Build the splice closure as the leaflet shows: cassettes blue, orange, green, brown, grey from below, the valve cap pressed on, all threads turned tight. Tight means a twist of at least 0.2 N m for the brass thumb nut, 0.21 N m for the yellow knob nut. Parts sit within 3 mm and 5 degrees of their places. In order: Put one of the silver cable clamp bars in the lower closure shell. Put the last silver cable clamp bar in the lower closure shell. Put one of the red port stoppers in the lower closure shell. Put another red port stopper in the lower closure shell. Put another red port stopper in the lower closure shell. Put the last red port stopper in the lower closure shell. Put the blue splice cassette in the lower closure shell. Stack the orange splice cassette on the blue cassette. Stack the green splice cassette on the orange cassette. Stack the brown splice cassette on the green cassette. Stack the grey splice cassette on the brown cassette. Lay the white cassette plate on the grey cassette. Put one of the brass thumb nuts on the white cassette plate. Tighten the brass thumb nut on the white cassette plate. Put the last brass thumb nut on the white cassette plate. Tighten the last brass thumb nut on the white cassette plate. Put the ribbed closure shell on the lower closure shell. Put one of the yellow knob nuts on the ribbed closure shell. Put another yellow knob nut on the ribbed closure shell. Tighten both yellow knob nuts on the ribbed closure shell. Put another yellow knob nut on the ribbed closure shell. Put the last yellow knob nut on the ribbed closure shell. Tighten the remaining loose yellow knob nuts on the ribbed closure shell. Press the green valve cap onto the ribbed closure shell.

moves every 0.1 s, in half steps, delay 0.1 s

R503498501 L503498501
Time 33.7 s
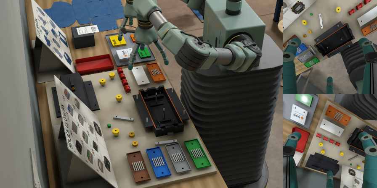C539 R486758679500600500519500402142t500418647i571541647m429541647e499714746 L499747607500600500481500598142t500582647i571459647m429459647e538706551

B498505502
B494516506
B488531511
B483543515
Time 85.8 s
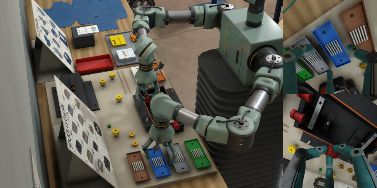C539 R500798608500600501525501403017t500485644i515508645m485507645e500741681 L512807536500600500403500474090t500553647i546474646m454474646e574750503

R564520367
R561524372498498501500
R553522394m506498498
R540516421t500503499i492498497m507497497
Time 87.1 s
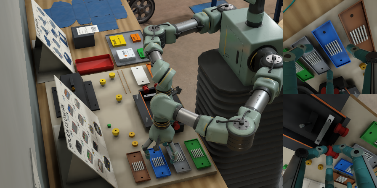C539 R515804576500600500526500403017t500484644i515508645m485507645e509746646 L512807536500600500403500474090t500553647i546474646m454474646e574750503

Rt500500501i497499499m504500499
Rt500499501i498500499m503500499
Ri497499498m504500498
Ri498500499m502500499
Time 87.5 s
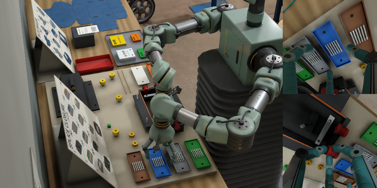C539 R515804576500600500526500403018t500484645i516508645m485507645e509746646 L512807536500600500403500474090t500553647i546474646m454474646e574750503

Ri497500499m503500499
Rt500501500i496499499m504499499
R501500504497500499500t500503499i494498498m506498498
R499508509493502498500t500503498i493497497m507497497
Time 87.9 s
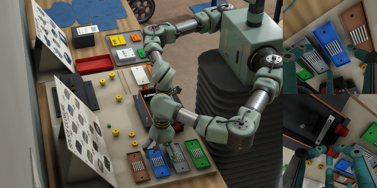C539 R515804576500600500526500403018t500484645i516508645m485507645e509746647 L512807536500600500403500474090t500553647i546474646m454474646e574750503

R497514511491502497500t500501499i495498498m505499498 L501502502
R497518511491502499500i496499498 L499522503
R500518506i495499498 L499542503
R501520504 L501552502
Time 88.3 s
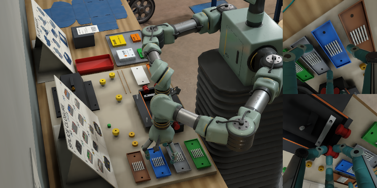C539 R515807577501600496525495403017t500485644i516507645m485507645e508749650 L512808536500600500403500474090t500553647i546474646m454474646e574751503

R503518501 L500546500t500494500i495503500m505503500
L501528502t500488500i489506500m511506500
Rt500502499i494499498m506499498 L501510502t500488500
Rt500503499i493499498m508499498 Lt500497500i498501500m502501500
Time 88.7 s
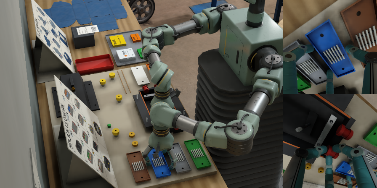C539 R514809577501600494525494403017t500484644i515507644m485506644e507751651 L512817536500600500403500474078t500547647i540476647m460476647e574756504

Rt500504498i492498497m509498496 Lt500497499i498503499m502503499
Ri491498497 Lt500492499i493507499m507507499
Rt500503499i494499498m506499498 Lt500490498i490509498m510509498
Rt500501500i499500500m501500500
